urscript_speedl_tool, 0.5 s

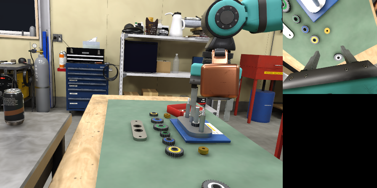R 178 151 520, -1 100 1, 96 1 -28, 69. Camera 1098, 1 21 98, 100 -5 0

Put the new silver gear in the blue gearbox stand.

speedl(in_tool([-0.173, 0.015, 0.105, 0.00, 0.01, -0.57]), a=5)
rq_move(95)
